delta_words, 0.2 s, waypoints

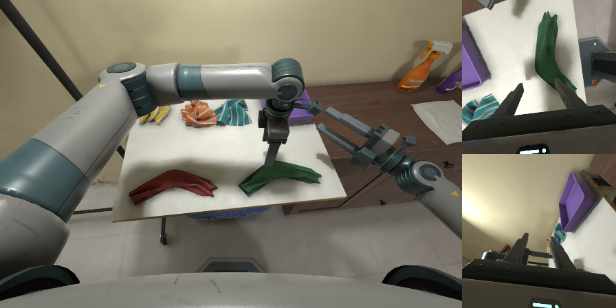R 279 442 415, -68 0 74, 0 100 0, 57. L 116 533 373, 0 100 0, -2 0 -100, 84. Base. Head 0 56. Camera 1444, 0 83 56, 100 0 0

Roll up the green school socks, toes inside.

R right 1 tipaway 0 L right 1 tipaway 0 B500500444
